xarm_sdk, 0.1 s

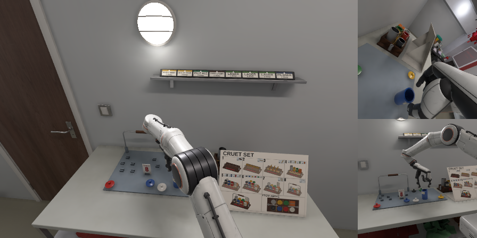R 621 224 131, -15 4 -99, -22 -97 0, 37, tips 22 26 177, 21 107 178, 9 62 105, -14 57 94, -31 55 85. Base. Camera 33 166 785, 87 7 -49, 8 -100 0
arm.set_servo_cartesian([620.7, 224.3, 130.9, -180.0, 9.1, -12.9])
arm.set_gripper_position(230)
arm.move_thumb(21.8, 26.1, 176.6)
arm.move_index(21.4, 106.6, 178.0)
arm.move_middle(8.6, 62.0, 105.0)
arm.move_ring(-14.4, 56.9, 93.8)
arm.move_little(-30.5, 55.2, 84.7)
base.move(0.0, 0.0, 0.0)

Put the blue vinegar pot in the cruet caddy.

arm.set_servo_cartesian([621.9, 223.4, 123.9, -180.0, 9.0, -12.9])
arm.move_thumb(21.7, 26.0, 176.6)
arm.move_index(21.4, 106.0, 178.0)
arm.move_middle(8.5, 61.9, 104.9)
arm.move_ring(-14.5, 57.4, 93.3)
arm.move_little(-29.8, 55.2, 84.6)
base.move(0.0, 0.1, 0.0)
